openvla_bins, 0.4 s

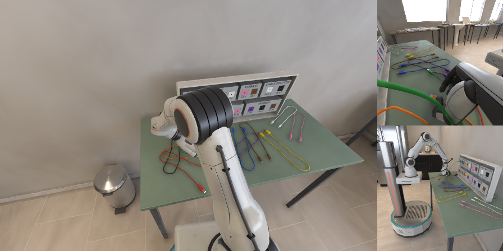R 79 103 883, 33 26 91, 82 40 -41, 3, tips 25 49 152, 26 85 154, 9 62 103, -14 57 92, -30 55 83. Base. Camera 731, 0 -72 -70

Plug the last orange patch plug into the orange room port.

138 141 149 128 127 126 15 128 127 129 128 129 129 128 128 128 128 129 129 128 128 129 128 128 128
